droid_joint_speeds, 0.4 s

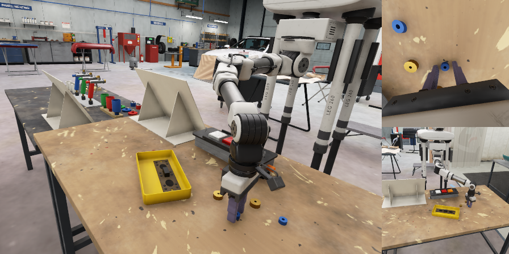R joints 14 88 -104 70 -87 76 -46, 825 212 15, 0 0 -100, 98 20 0, 33. Torso joints 682. Base. Camera 1222 463 407, -63 -69 -36, -75 65 6

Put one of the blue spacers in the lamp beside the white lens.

[0.00, 0.00, 0.00, 0.00, 0.00, 0.00, 0.00, 0.88, 0.000, 0.000, 0.000, 0.000]
